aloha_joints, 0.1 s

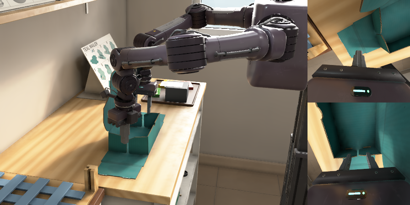R joints 88 20 -108 74 -69 4 53, 548 -98 945, 1 4 -100, 100 2 1, 47. L joints 90 45 -105 89 -72 1 107, 521 234 970, 2 -4 -100, -47 -88 3, 0. Torso joints 833. Base. Camera 183 1295 1534, 21 -91 -36, -97 -23 2
[1.569, 0.780, -1.829, 1.553, -1.261, 0.015, 1.859, 0.00, 1.540, 0.357, -1.884, 1.289, -1.211, 0.074, 0.932, 0.42, 0.833, 0.000, 0.000, 0.000]

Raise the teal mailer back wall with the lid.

[1.527, 0.798, -1.828, 1.490, -1.246, -0.003, 1.937, 0.00, 1.529, 0.352, -1.889, 1.279, -1.207, 0.077, 0.929, 0.41, 0.833, 0.000, 0.000, 0.000]
